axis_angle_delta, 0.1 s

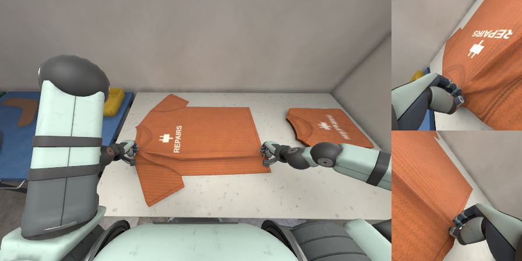R 397 -323 39, 0 0 -100, 100 -2 0, 2, tips 13 36 102, 17 51 105, 3 51 105, -10 47 102. L 404 290 40, 0 0 -100, -100 3 0, 1, tips 15 -37 102, 17 -51 105, 4 -49 104, -11 -46 102. Base. Head 0 54. Camera 126 -1 609, 59 0 -81, 0 -100 0

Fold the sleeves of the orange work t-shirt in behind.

right position: 1.1 0.0 2.1; rotation: -0.25 0.16 -0.96 0.1; gripper: 0.0; thumb: 0.3 2.3 -1.2; index: 0.0 -1.7 -0.7; middle: 0.1 -0.7 -0.3; ring: 0.0 -0.1 0.0
left position: 1.1 0.0 2.1; rotation: 0.99 0.10 0.00 0.5; gripper: 0.0; thumb: 0.2 -2.3 -1.3; index: 0.0 1.8 -0.7; middle: 0.0 0.7 -0.3; ring: 0.0 0.0 0.0
base: 0.0 0.0 0.0
